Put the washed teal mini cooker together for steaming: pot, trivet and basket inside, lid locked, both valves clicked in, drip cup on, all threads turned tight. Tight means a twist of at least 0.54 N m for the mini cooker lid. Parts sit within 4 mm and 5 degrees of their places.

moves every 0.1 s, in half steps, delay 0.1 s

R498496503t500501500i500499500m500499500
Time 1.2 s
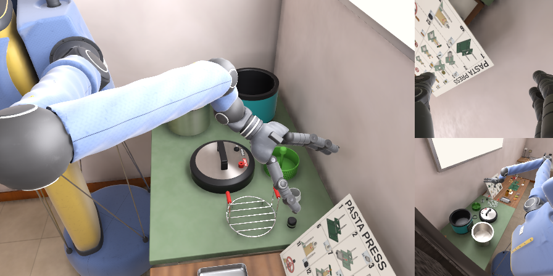C542 R562659388577552463559465573152t500408677i515590678m485590678e435581335

R498496503t500509500i500491500m500491500
R498494503t500512500i500488500m500488500
R496492502t500511499i500489499m500489499
Rt500508499i500490499m500490499
R498496503t500507500i500489500m500489500
Rt500506500i500488500m500488500
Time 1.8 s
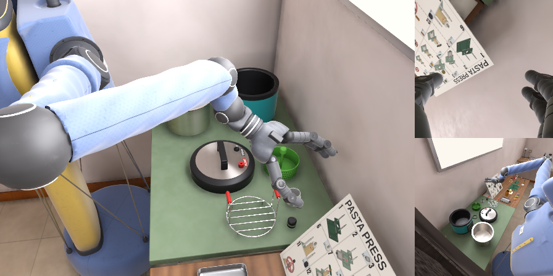C542 R562659388577552463559465573128t500423676i515574678m485574678e434580335

Rt500506500i500488500m500488500
Rt500507500i500488500m500488500
Rt500508500i500488500m500488500
R494494505t500508500i500488500m500488500
R494492505t500509500i500488500m500488500
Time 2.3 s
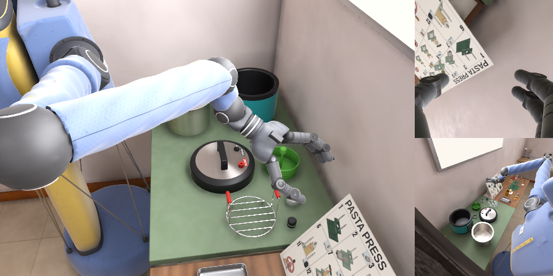C542 R562659388577552463559465573099t500434677i515555678m485555678e435580335

Rt500509500i500488500m500488500
Rt500510500i500488500m500488500
Rt500510500i500488500m500488500
Rt500510500i500489500m500489500
Rt500512500i500495500m500495500
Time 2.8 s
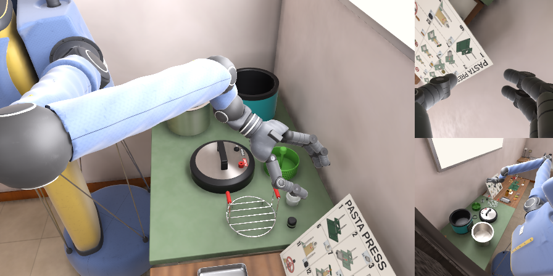C542 R561658388577552463559465573067t500448677i515538678m485538678e435580335

Rt500512500i500496500m500496500
Rt500512500 B493500498
Rt500502499i500496499m500496499 B481501495
Rt500512497i500489498m500489498 B467502492
Rt500503500i500499500m500499500 B455502489
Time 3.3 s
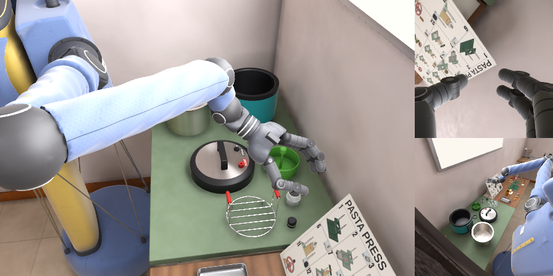C542 R556659385576553462560466572047t500462676i515531678m485531678e424579332

Rt500513498i500493499m500493499 B447502487
Rt500498501i500506501m500506501 B442503486
B443503486
B445503486
Rt500498501 B452502488
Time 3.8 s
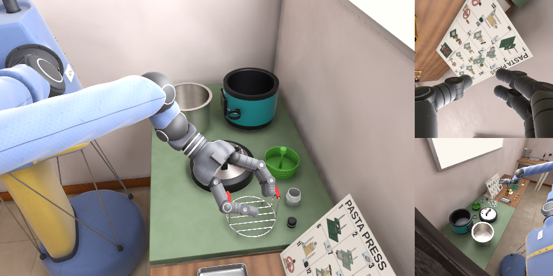C542 R520658365575552459563465569042t500467676i515531678m485531678e386580319

B463501491
B477501494
hold
hold
hold
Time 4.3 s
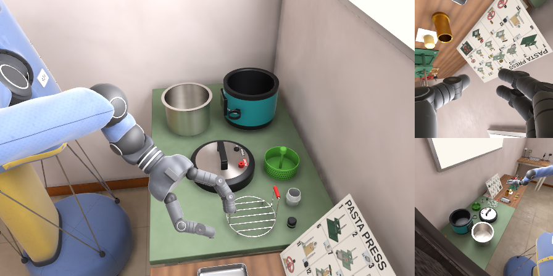C542 R503658357574552457564465568044t500466677i515532678m485532678e373581315

hold
hold
hold
hold
hold
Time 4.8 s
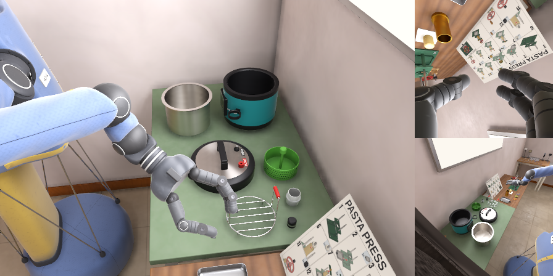C542 R504658357574552457565465568044t500466677i515532678m485532678e373580315

hold
R498496506
R497500515502498501500e496512495
R499506526505496503500e501524491
R502508536508492506500e502534490
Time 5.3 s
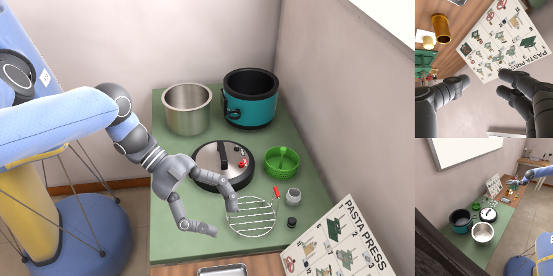C542 R504659359574553458564465568044t500466677i515532678m485532678e374583314

R504510547511490505500e505540489
R503512558513488506500e515554489
R504512568511486508500e521558488
R505510577511484508500e526556491
R503506583513482509500e526556494
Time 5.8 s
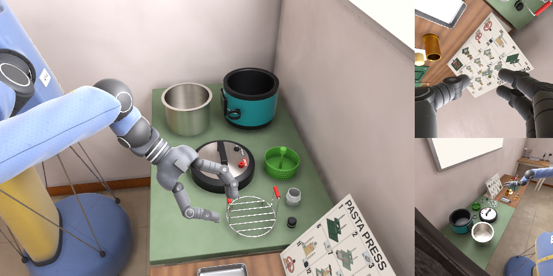C542 R506663374574562472559462571044t500466677i515532678m485532678e381598311

R501502586513480509500e525554496
R501498586511480508500e527548497
R499494585513480506500e532548503
R497490581510482507500
R496488575508482506500
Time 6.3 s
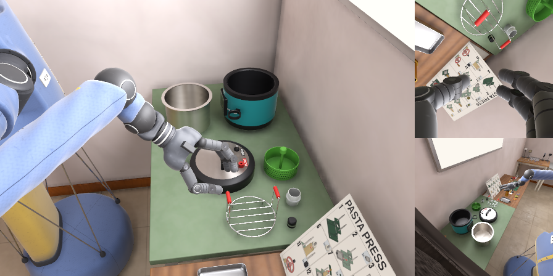C542 R507664397572569494548457576044t500466677i515532678m485532678e393614312

R494490564507484505500
R493488556507486505500
R493488541505488503500
R496490527
R497492515
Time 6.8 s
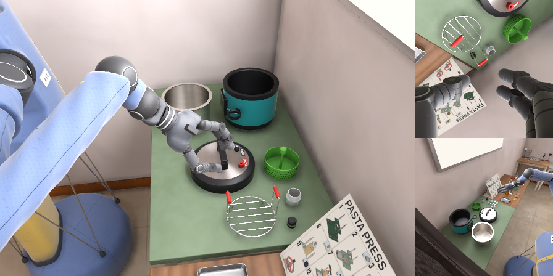C542 R506662412569572506540455580044t500466677i515532678m485532678e400620314

R497496508500498500500
hold
hold
hold
hold
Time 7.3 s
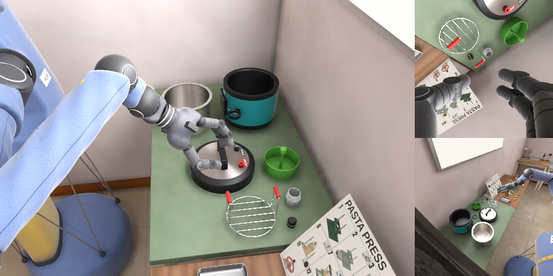C542 R506662413569572507539455580044t500466677i515532678m485532678e400620314

hold
R497496500e483490493
Re483492493
hold
hold
hold
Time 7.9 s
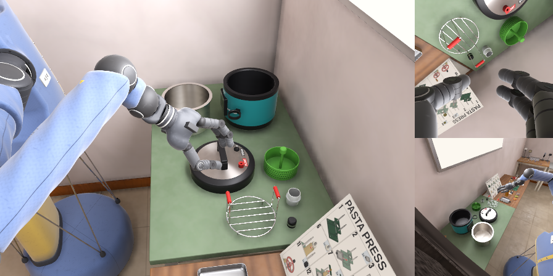C542 R506662413569572507539455580044t500466677i515532678m485532678e400621313

hold
R498498506
R498500510502498501500
R497502515
R496504519502496501500
R498506528503494502500
